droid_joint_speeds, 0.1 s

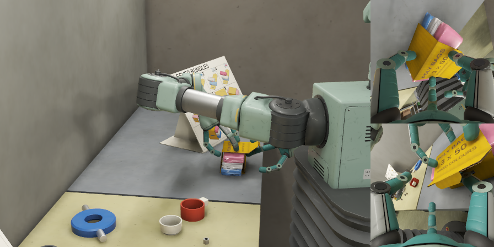R joints 50 14 -66 97 -88 48 -74, 403 195 71, -19 96 -21, 21 -17 -96, 93, tips 0 -54 147, 47 27 147, -47 27 147. L joints 100 58 -109 93 -78 85 -43, 471 265 75, -14 -51 -85, 74 -62 25, 75, tips 0 45 147, 39 -23 147, -39 -22 147. Torso joints 321. Base. Camera -1050 566 674, 94 -10 -32, -10 -99 -1

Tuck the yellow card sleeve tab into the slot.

[0.00, -0.01, -0.01, 0.02, -0.02, -0.02, 0.03, 0.34, 0.000, 0.000, 0.000, -0.002, 0.014, -0.002, 0.000, 0.000, 0.000, -0.13, 0.03, 0.07, -0.16, 0.21, 0.05, -0.29, 0.50, 0.000, 0.000, 0.000, 0.000, 0.000, 0.000, 0.000, 0.000, 0.000, 0.000, 0.000, 0.000, 0.00]
